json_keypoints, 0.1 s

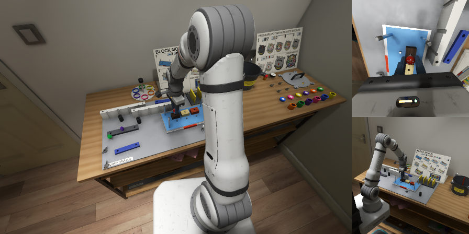R 529 93 90, -1 1 -100, 92 39 0, 24. Base. Camera 0 142 678, 63 -6 -77, -10 -99 0
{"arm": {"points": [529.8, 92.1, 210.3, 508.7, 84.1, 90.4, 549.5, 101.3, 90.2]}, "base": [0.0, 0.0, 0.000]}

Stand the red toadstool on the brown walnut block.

{"arm": {"points": [529.4, 92.1, 208.1, 512.1, 85.5, 88.1, 546.3, 100.0, 88.1]}, "base": [0.1, 0.0, 0.000]}
